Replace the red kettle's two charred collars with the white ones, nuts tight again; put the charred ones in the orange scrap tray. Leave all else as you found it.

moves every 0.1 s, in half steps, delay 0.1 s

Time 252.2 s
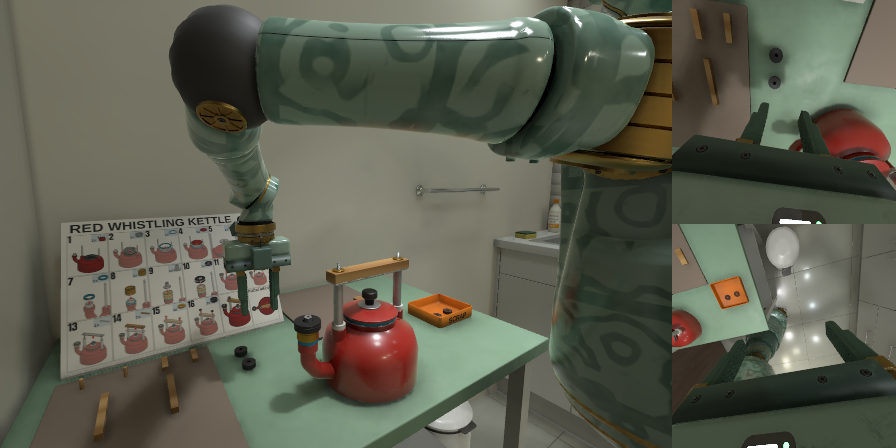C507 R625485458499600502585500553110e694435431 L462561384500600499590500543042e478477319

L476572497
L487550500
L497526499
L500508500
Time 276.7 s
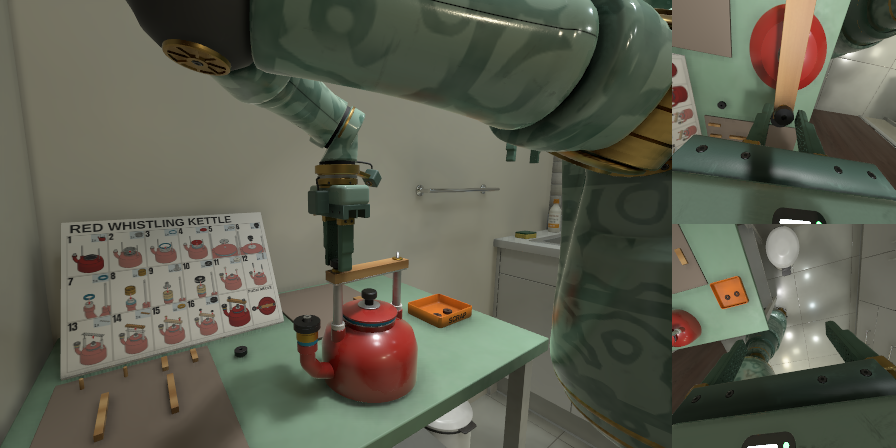C507 R625486458499600502585500553110e694434431 L500532371500600500566500425033e480469302

L500500500501386502500
L501498497500386500500
L501498497500384500500e501504502
L500500500498384501500
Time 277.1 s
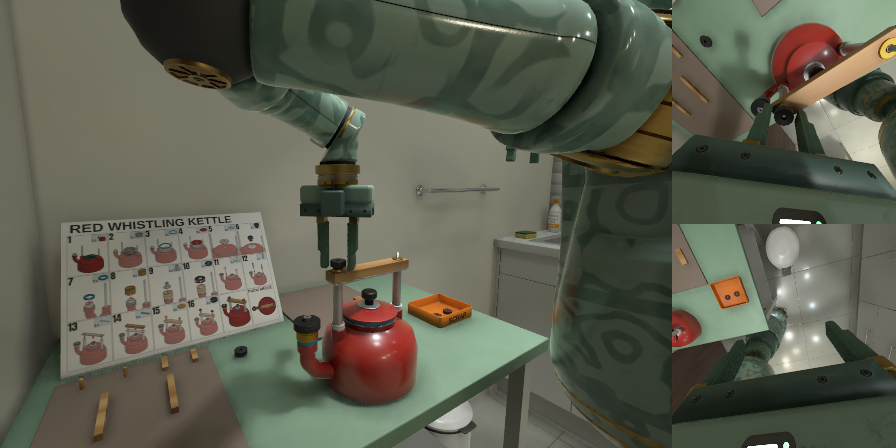C507 R625486458499600502585500553110e694434431 L500532371500600500600500498033e480471302

L500500500498386501500
L502500499500386500500
L502500499501386502500
L499500498501386502500e503502501
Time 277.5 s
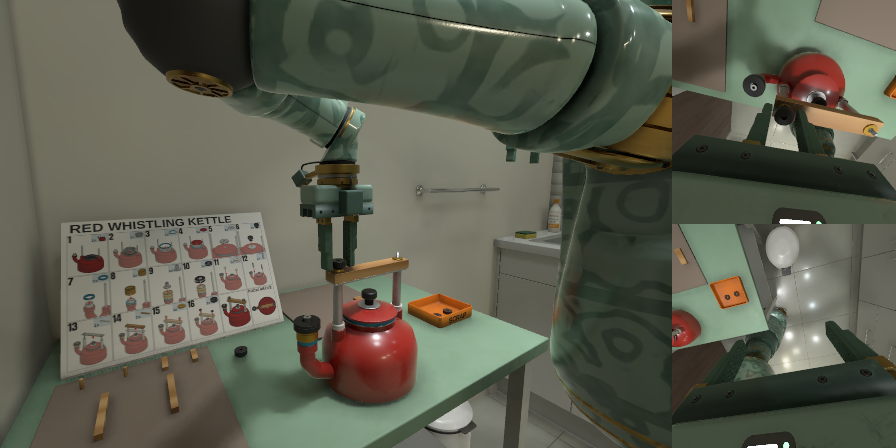C507 R625486458499600502585500553110e694434431 L501532371500600500568500573033e480473302

L499500498498386501500
L500498500500386500500
L500498500500386500500
L502500499500386500500
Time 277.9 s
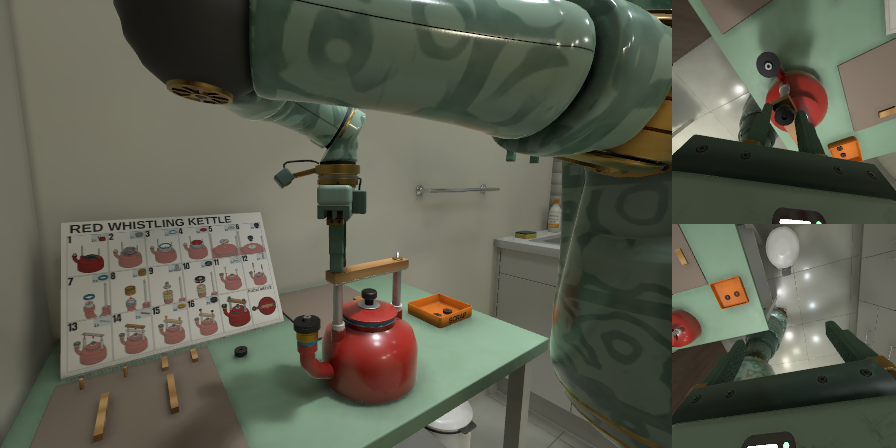C507 R625486458499600502585500553110e694434431 L500532371500600500492500600033e480474302

L502500499498386501496
L500500500498386501500
L500500500500394500496e499502498
L499500498500432500500
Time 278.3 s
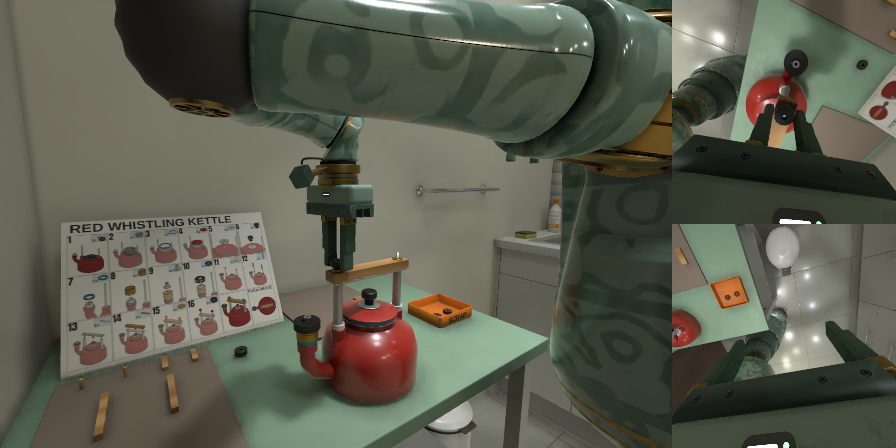C507 R625486458499600502585500553110e694434431 L500532372500600500421500562025e479476302

L499498498500474500496
hold
L500498500500500500496
L502498499500500500505
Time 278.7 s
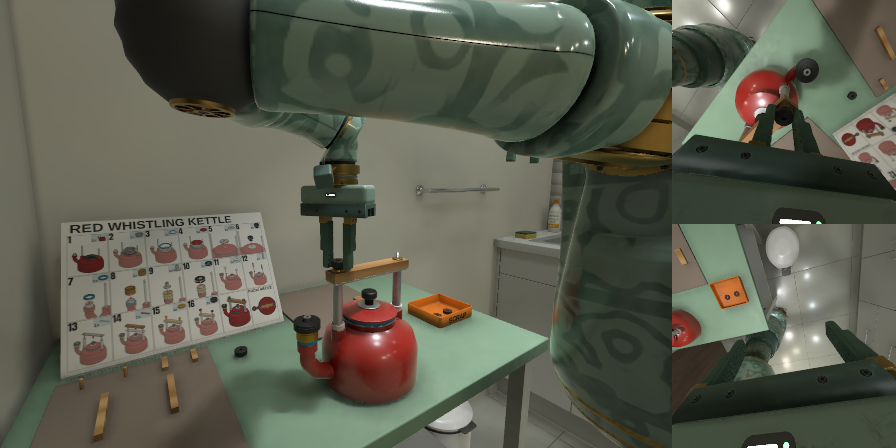C507 R625486458499600502585500553110e694434431 L500532371500600500410500544024e479476302

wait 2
L500498500500546500500
L500498500500594500500
L500498500502612499500
L502498499501614497500
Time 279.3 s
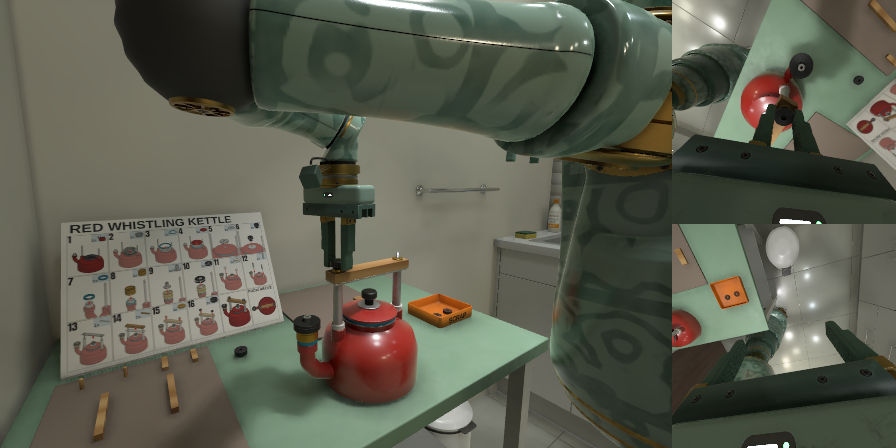C507 R625486458499600502585500553110e694434431 L500532371500600500437500578024e479475302

Re498500501 L502498499500614500500e502488499
L502498499500614500500
L502498499500614500500
L502498499500614500500
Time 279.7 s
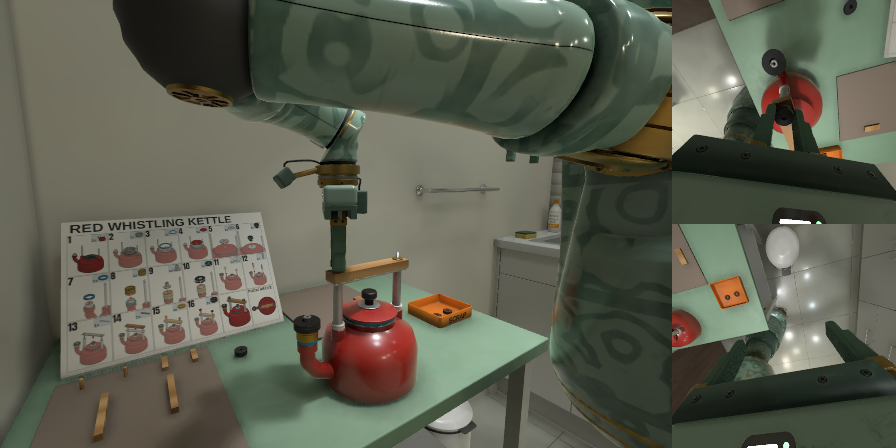C507 R625486458499600502585500553110e694434431 L500533371500600500504500600024e480473302

L502498499500614500500
L502500499502616499500e503488497
L502500499501616497500
L502500499499614498500
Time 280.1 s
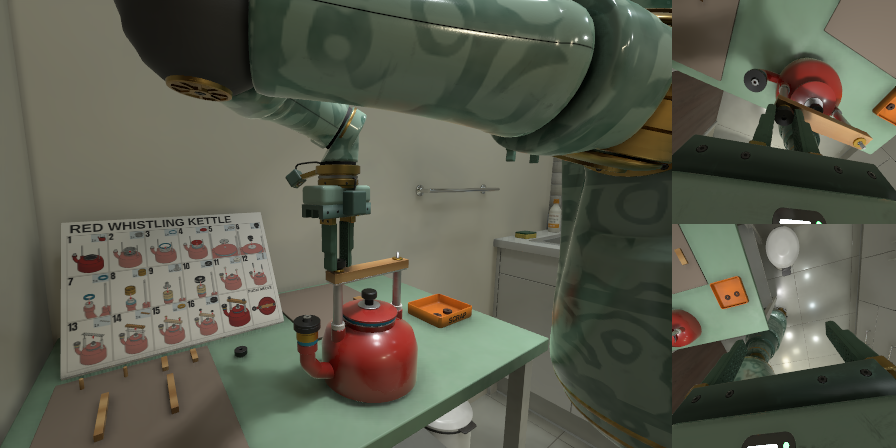C507 R625486458499600502585500553110e694435431 L500533371500600500583500556024e480471302

L500500500500614500500
L500500500502614499500
L500500500502614499500
L502500499500614500500e501486497
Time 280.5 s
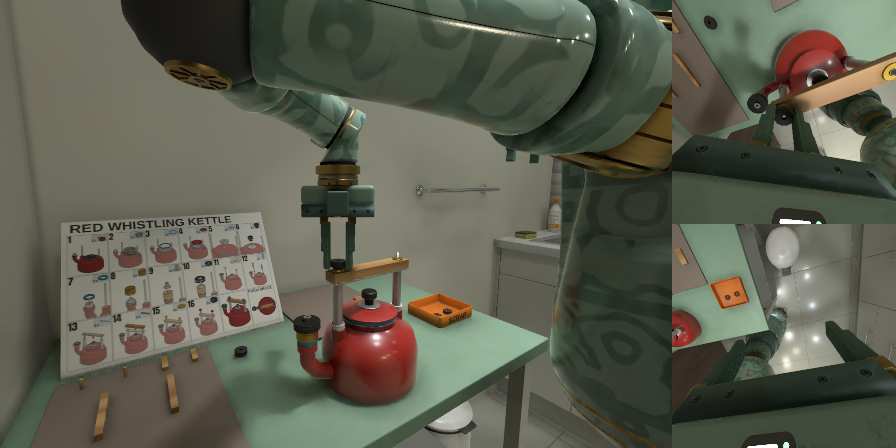C507 R625486458499600502585500553110e694434431 L500533371500600500597500476024e480471302

L502500499500614500500
L502500499499616498500
L502500499499614498500
L501500497500612500500
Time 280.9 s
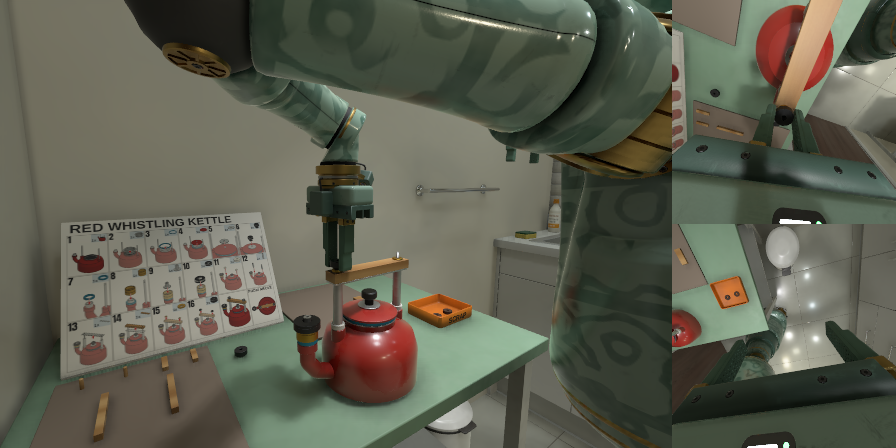C507 R625486458499600502585500553110e694435431 L500533371500600500548500412024e480468302

L500500500502614499500
L500500500501614497500e501490497
L500500500501616497500
L500500500500616500500
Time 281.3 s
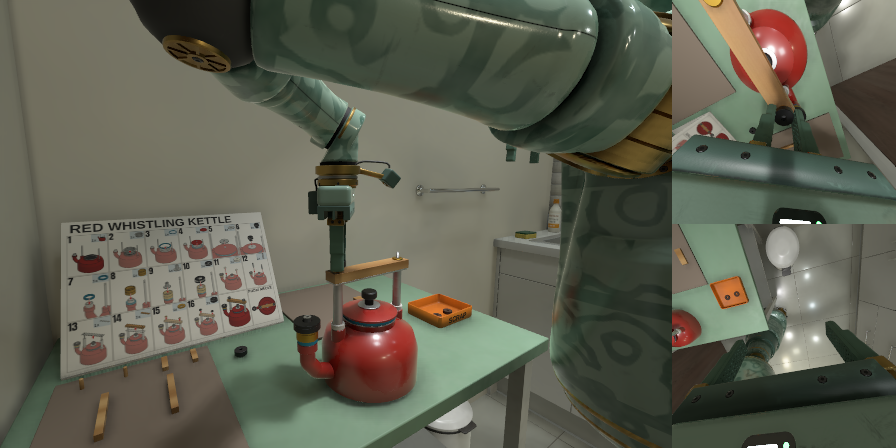C507 R625485458499600502585500553110e694434431 L500533371500600500468500405024e481467302

L500500500500614500500
L500500500502606499500
L502500499502568499500e502492499
L502500499502526499500
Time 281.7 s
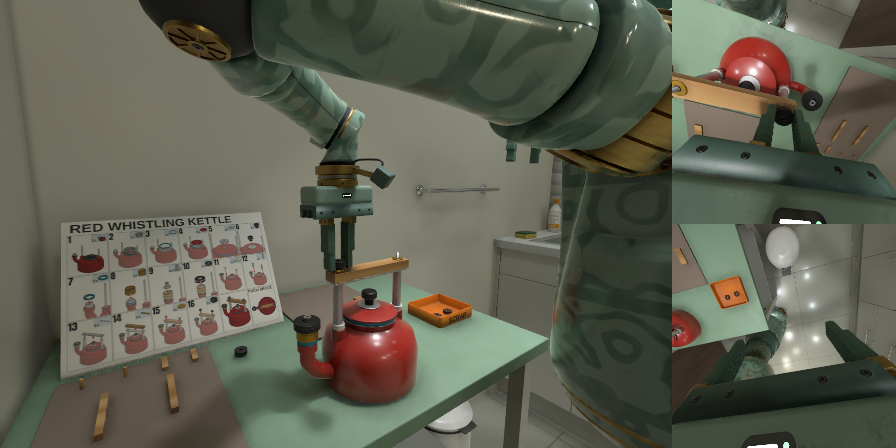C507 R625486458499600502585500553110e694434431 L500533371500600500414500449024e481466303

hold
L502500499500500500500
hold
hold
L500500500500454500510
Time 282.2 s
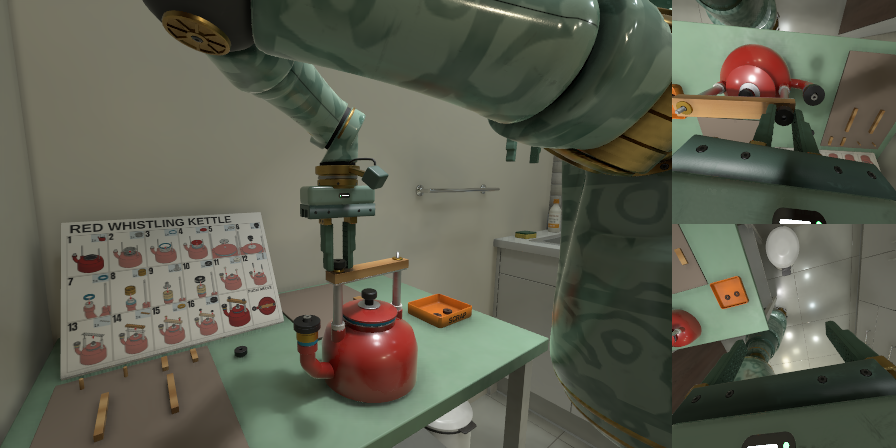C507 R625486458499600502585500553110e694434431 L500533371500600500408500460023e481465303

L500500500500408500500
L500498500500386500500
L502498499500386500500
L499500498500386500500e500506500
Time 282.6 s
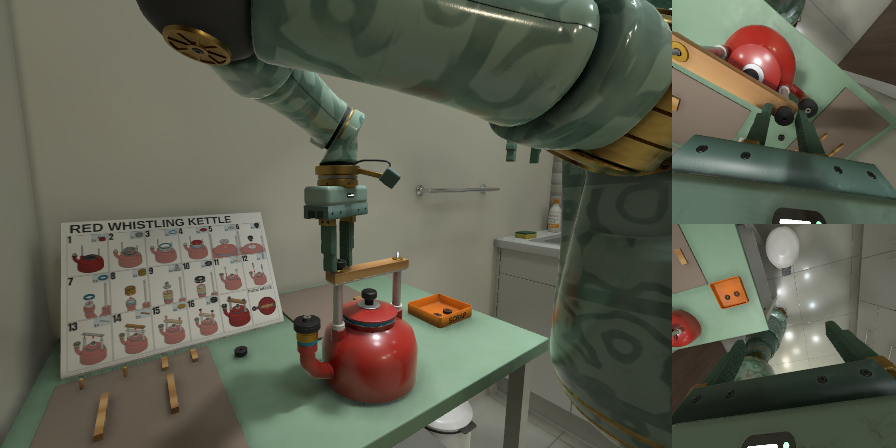C507 R625486458499600502585500553110e694434431 L500533371500600500450500414033e481467302

L499500498500384500500
L500498500500386500500
L502500499498386501500
L500500500498386501500
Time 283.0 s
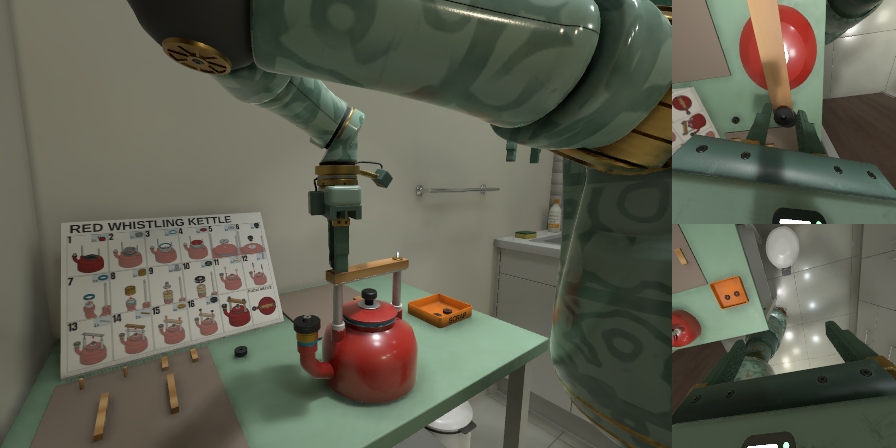C507 R625486458499600502585500553110e694434431 L501533371500600500540500408033e480469302

L500500500501386502500e501504502
L500498500501386502500
L502498499500386500500
L500500500500386500500
